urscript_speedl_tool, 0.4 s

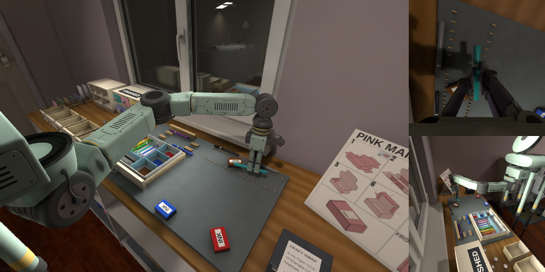R 193 487 547, -3 100 -8, -39 -9 -92, 13. Base. Camera 563, 0 54 84, 100 0 0

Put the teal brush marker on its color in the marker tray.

speedl(in_tool([-0.230, 0.005, -0.041, 0.15, 0.03, -0.61]), a=5)
rq_move(236)
set_base([0.000, 0.000, 0.000])
